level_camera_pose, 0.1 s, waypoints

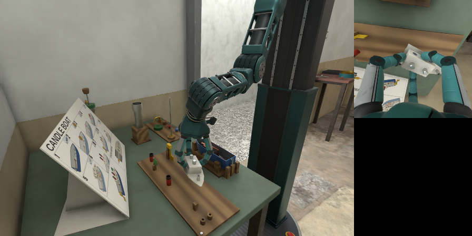R 36 355 507, -8 99 -9, 19 -7 -98, 40, tips 0 -26 151, 25 14 152, -26 15 152. Base. Camera 460, -1 38 93, 100 3 0
R509589377492599491519493402040t500500500i500500500m500500500 B500500500

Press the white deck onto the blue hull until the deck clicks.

R504588375481596481481477404025t500515494i478488489m521488490
